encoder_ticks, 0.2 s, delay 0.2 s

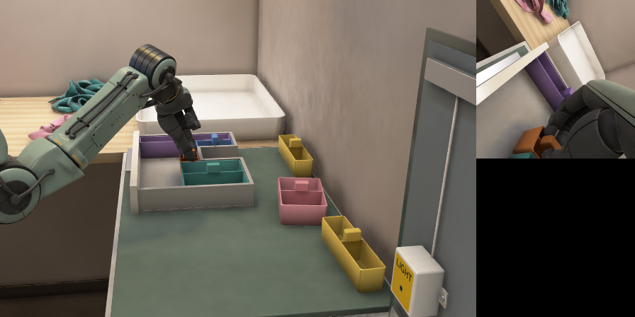R joints -33 12 112 21 -85 -60, 506 361 82, 39 2 -92, -2 100 2, 15, tips 19 40 148, 31 73 149, 8 74 150, -13 52 67. Torso joints 634. Base. Camera 437 -825 528, 14 92 -37, 99 -15 1
1671,2185,3324,2285,1079,1366,15,19,40,148,31,73,149,8,74,150,-13,52,67,634,0,0,2048

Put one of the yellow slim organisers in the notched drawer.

1698,2212,3357,2302,1015,1369,25,20,33,148,31,78,150,8,78,150,-13,48,78,634,0,0,2048
